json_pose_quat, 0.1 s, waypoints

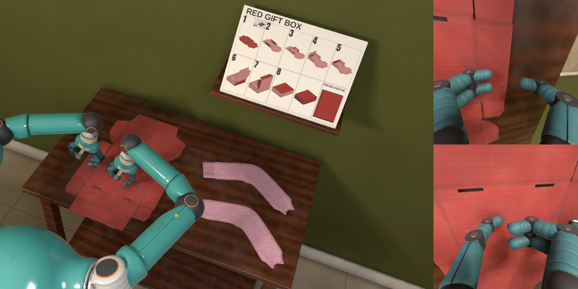R 547 -41 27, 1 18 -98, 0 98 18, 8, tips 0 -14 151, 12 11 108, -12 12 108. L 572 130 33, 0 22 -98, -2 98 22, 40, tips 0 29 129, 12 -28 131, -12 -28 131. Base. Camera -387 -546 1455, 66 13 -74, 32 -94 13
{"right": {"position": [0.547, -0.041, 0.027], "rotation": [0.007, 0.000, 0.996, 0.089], "gripper": 0.008, "thumb": [0.000, -0.014, 0.151], "index": [0.012, 0.011, 0.108], "middle": [-0.012, 0.012, 0.108]}, "left": {"position": [0.572, 0.130, 0.033], "rotation": [0.002, -0.009, 0.994, 0.108], "gripper": 0.040, "thumb": [0.000, 0.029, 0.129], "index": [0.012, -0.028, 0.131], "middle": [-0.012, -0.028, 0.131]}, "base": [0.000, 0.000, 0.000]}

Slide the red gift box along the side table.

{"right": {"position": [0.520, -0.042, 0.019], "rotation": [-0.003, 0.000, 0.996, 0.084], "gripper": 0.023, "thumb": [0.000, -0.028, 0.154], "index": [0.012, 0.012, 0.108]}, "left": {"position": [0.573, 0.131, 0.032], "rotation": [0.001, -0.008, 0.995, 0.102], "thumb": [0.000, 0.029, 0.130], "index": [0.012, -0.029, 0.131], "middle": [-0.012, -0.029, 0.131]}}
